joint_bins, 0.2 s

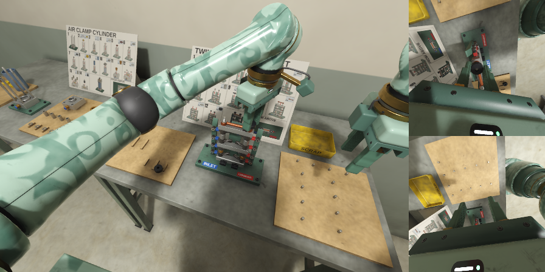R joints 91 46 -69 111 143 -137 31, 444 -210 225, 0 0 -100, -100 7 0, 50. L joints 83 2 -58 75 133 -155 -172, 510 -1 210, 0 0 -100, -85 53 0, 27. Torso joints 336. Base. Camera 144 22 522, 66 19 -72, 27 -96 0

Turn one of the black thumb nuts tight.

128 128 128 128 128 128 128 116 128 128 128 128 129 128 128 97 128 128 128 128
